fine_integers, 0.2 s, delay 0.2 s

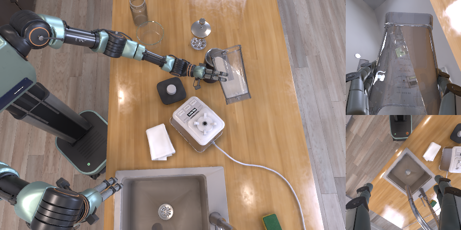R 626 20 730, 0 0 -100, 0 100 0, 126, tips 0 -75 146, 12 74 147, -12 74 147. L 600 705 440, 90 38 22, 0 51 -86, 113, tips 0 71 145, 12 -58 147, -12 -61 149. Camera 750 188 1426, -20 22 -96, 74 68 0
62556,2045,72993,-2,-31385,44,12610,0,-7488,14559,1151,7362,14675,-1151,7362,14674,59969,70472,44046,-9258,10103,-5717,11296,0,7089,14452,1151,-5777,14734,-1151,-6056,14906

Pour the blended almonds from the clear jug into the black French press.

62426,1944,73064,-4,-31402,15,12610,0,-7487,14559,1151,7360,14675,-1151,7360,14675,59783,70502,44785,-9229,9636,-6017,9799,0,2766,14714,1151,-2799,14674,-1152,-3502,15024
